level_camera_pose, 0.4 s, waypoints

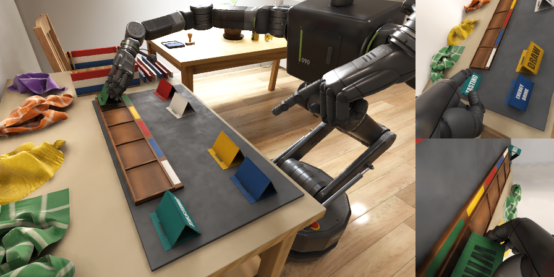R -325 362 792, -62 71 -32, 47 1 -88, 88, tips 15 -4 125, 21 101 126, 4 98 125, -12 95 122, -28 96 106. L 216 213 332, 8 100 -2, 98 -9 -20, 0, tips 26 -83 87, 27 -144 97, 5 -40 64, -10 -38 58, -21 -38 54. Base. Camera 1162, 1 58 81, 100 -2 0
R419591448438571468547501412088t500500500i500500500m500500500r500500500l500500500 L554553333508600498598491480000t500500500i500500500m500500500r500500500l500500500 B500500500

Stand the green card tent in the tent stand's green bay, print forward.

R419594448438572468547501412072t499505500i500499500 L554553333509600498598491480000r500501501 B500501500
